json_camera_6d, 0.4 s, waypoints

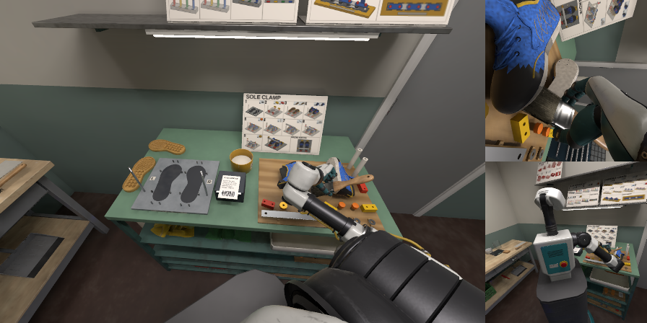R 333 98 691, 68 63 37, 28 -69 67, 45, tips 14 16 124, 24 76 125, 7 76 125, -10 43 56, -22 41 51. Base. Head -30 45. Camera 670, 0 -70 -71
{"arm": {"position": [0.333, 0.098, 0.691], "rotation": [-0.680, 0.350, 0.644, 0.277, -0.691, 0.668], "gripper": 0.045, "thumb": [0.014, 0.016, 0.124], "index": [0.024, 0.076, 0.125], "middle": [0.007, 0.076, 0.125], "ring": [-0.010, 0.043, 0.056], "little": [-0.022, 0.041, 0.051]}, "base": [0.000, 0.000, 0.000], "head": [-0.524, 0.785]}

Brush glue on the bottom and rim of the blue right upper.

{"arm": {"position": [0.328, 0.076, 0.684], "rotation": [-0.679, 0.351, 0.645, 0.277, -0.690, 0.668], "gripper": 0.030, "thumb": [0.017, 0.047, 0.116], "index": [0.022, 0.060, 0.122], "middle": [0.006, 0.060, 0.121], "ring": [-0.010, 0.043, 0.056], "little": [-0.022, 0.041, 0.051]}, "base": [0.000, 0.000, 0.000], "head": [-0.522, 0.784]}
